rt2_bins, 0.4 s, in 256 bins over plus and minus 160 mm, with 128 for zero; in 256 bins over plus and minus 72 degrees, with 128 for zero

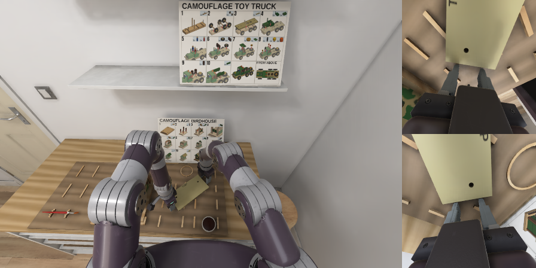R 526 -15 30, 0 0 -100, 77 64 0, 44. L 368 173 30, 0 0 -100, -77 -64 0, 44. Base. Camera 27 3 868, 73 1 -69, 2 -100 0

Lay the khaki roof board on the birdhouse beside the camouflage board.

0 110 120 156 128 128 107 82 145 135 156 128 128 108 90 128 128 128
